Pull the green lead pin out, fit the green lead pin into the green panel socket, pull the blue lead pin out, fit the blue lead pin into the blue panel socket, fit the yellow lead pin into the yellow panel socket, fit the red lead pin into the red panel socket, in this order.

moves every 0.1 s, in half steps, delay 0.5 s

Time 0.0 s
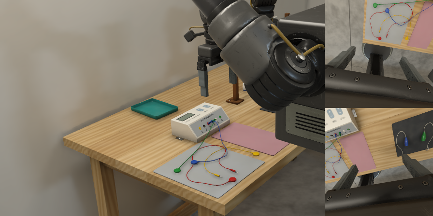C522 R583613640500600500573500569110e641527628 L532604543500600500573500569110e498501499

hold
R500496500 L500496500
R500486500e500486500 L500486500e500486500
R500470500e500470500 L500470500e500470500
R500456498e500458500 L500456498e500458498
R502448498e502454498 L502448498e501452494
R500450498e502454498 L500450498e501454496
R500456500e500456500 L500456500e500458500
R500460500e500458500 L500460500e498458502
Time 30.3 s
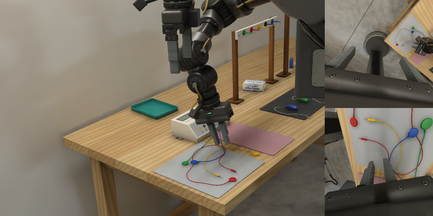C522 R535660567522597495407522530022e540564618 L506571500500600500529500596110e499469446

R487508459489436511500
R488502467489450507500
R493500479492466503500
R497500488494480503500
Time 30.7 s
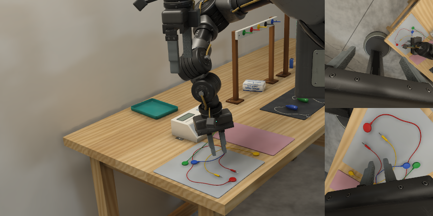C522 R531663558513599499403512481022e535566611 L506571501500600500529500596110e499469446

R499500494498490502500
hold
hold
hold
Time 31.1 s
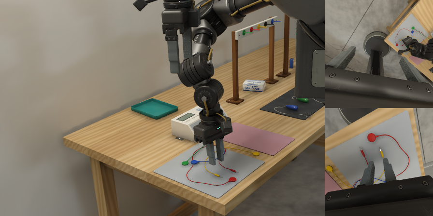C522 R528665550506600495421502438022e532568607 L506571500500600500529500596110e499469446

R500504500500500498495
R498510500
R498518498500502500500
R498526498
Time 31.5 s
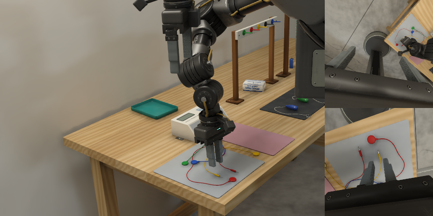C522 R528665548505600494428500431022e532568606 L506571501500600500529500596110e499469446

R500528500
R500524500
R500520500
R500518498
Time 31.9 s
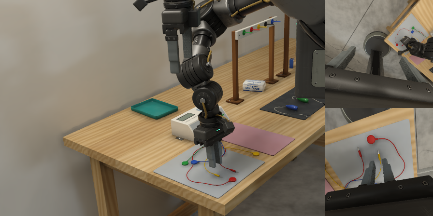C522 R528666548506600494428500431017e532568606 L506571501500600500529500596110e499469446

R500516500
R500512500
R500510500
R500506500
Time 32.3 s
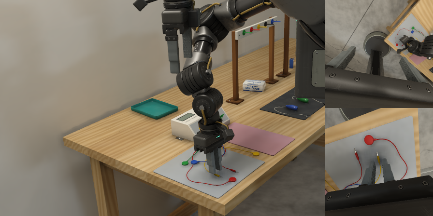C522 R527671548506600494427500431017e533572605 L506571501500600500529500596110e499469446

R500504500
hold
hold
R500504500500500500483
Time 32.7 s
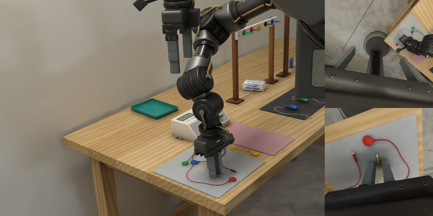C522 R527675548506600494427500431017e534574604 L506571501500600500529500596110e499469446

hold
hold
hold
hold
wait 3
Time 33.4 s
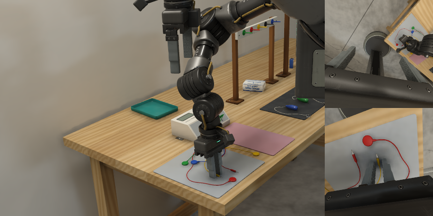C522 R527675548506600494427500431017e534575604 L506571500500600500529500596110e499469446

hold
R502496502
R502484502
R500464500
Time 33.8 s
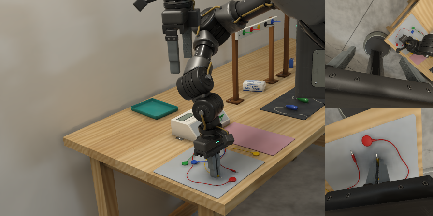C522 R527675548506600494427500431004e534574604 L506571500500600500529500596110e499469446

R500448502500502500500
R499440506502510500500
R500440514504520501500
R499452526506536503500
R499468538510548503500
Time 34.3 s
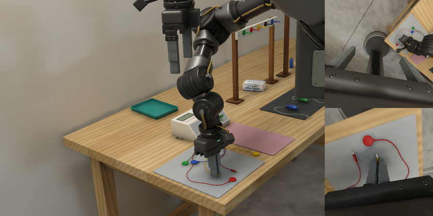C522 R527673548506600494427500431004e534574605 L506571501500600500529500596110e499469446

R500484546514560502500
R499492553516570502500e497476508
R499498559518578500500e491468505
R500498561518580498500e492472503
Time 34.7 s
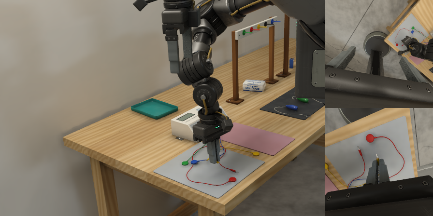C522 R527660550504600495421500439004e533565609 L506571500500600500529500596110e499469446

R503498558518580496500e490468501
R503496558517578492500e495472505
R503496558517578490500e503484512
R505496558515578488500e504478514
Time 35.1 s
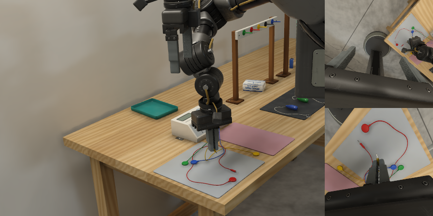C522 R527657559502600503404502474004e533563611 L506571501500600500529500596110e499469446

R507498556512580486500e506478515
R505496554510580485500e515490520
R507496552508578483500e526498529
R506496550506576483500
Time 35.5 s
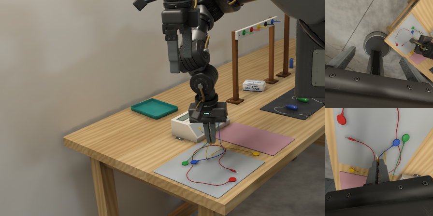C522 R527657571509599512405505531004e532556612 L506571500500600500529500596110e498469446

R506498548504576483500e526496527
R504496548500576482500e526490527
R502494548498578482500e532496530
R502496546496578482500e538508531
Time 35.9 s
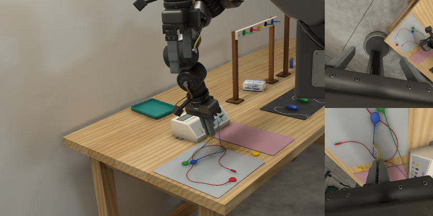C522 R528656583526596512438507578004e534553616 L506571500500600500529500596110e499469446

R500496544494578485500e544514533
R498496545490576485500e542516529
R497496541490568487500
R494500535491558491500
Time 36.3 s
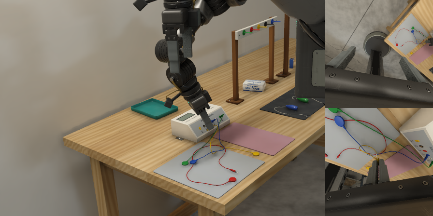C522 R529655593541591495490510599004e539552622 L506571501500600500529500596110e499469446

R493506527493546495500
R493512521494532497500
R494520515496516499500
R491526509498506500500
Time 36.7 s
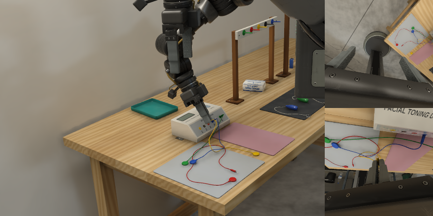C522 R529654603541585467546512588004e547555628 L506571501500600500529500596110e499469446

R493526505500502500500
R495522505
R496514502
R498510502502500500500
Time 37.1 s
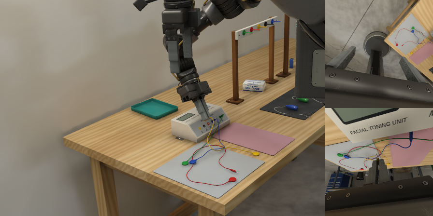C522 R527656609530580449575513565004e552560630 L506571501500600500529500596110e499469446

hold
hold
hold
hold
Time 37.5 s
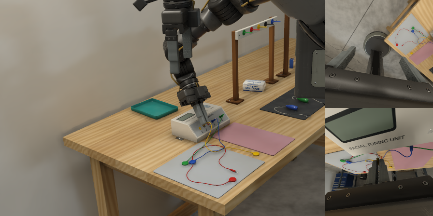C522 R526660610529580448576514564004e550563627 L506571501500600500529500596110e499469446

hold
hold
hold
R500500502
